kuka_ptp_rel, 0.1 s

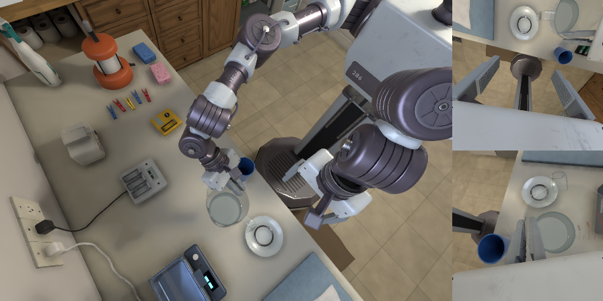R joints 93 8 -112 42 -54 59 27, 621 11 119, -23 67 -70, 92 39 8, 8. L joints 132 11 -124 80 -74 44 152, 557 118 290, 0 0 -100, 0 -100 0, 104. Torso joints 774. Camera 789 78 760, -30 -29 -91, -80 59 7

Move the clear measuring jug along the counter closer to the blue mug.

R: PTP_REL {A1 -0.06, A2 -0.05, A3 -0.07, A4 -0.10, A5 0.07, A6 0.04, A7 -0.01}
R: GRIP(0.1)
